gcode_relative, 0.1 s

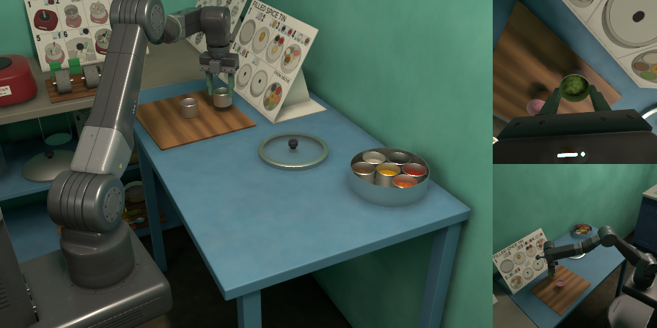R 598 416 74, -1 0 -100, 67 -74 0, 55. Base. Camera -105 -955 743, 42 74 -52, 86 -51 -4

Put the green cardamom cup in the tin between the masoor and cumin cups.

G91 G1 X1.3 Y-11.8 Z14.1 A-0.1 B0.1 C-0.2 S45.0
